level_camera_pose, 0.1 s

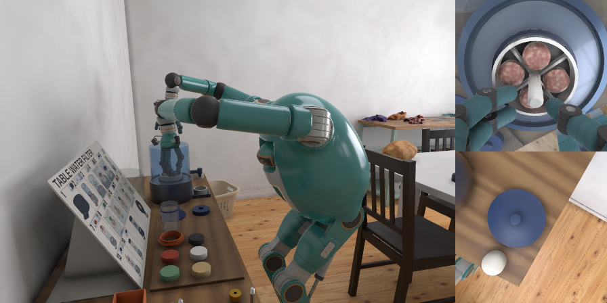R -279 215 1349, -12 99 -12, -69 0 73, 126, tips 0 -94 133, 12 93 135, -12 93 134. L -209 323 1075, 11 99 -6, 46 1 89, 27, tips 0 23 146, 12 -22 147, -12 -22 147. Base. Camera 438, 0 23 97, 100 2 0
R430554587488599488431500573126t500500500i500500500m500500500 L448581519511599494546501589027t500500500i500500500m500500500 B500500500

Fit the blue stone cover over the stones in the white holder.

L448579519511599494546501589028t500501500i500499500
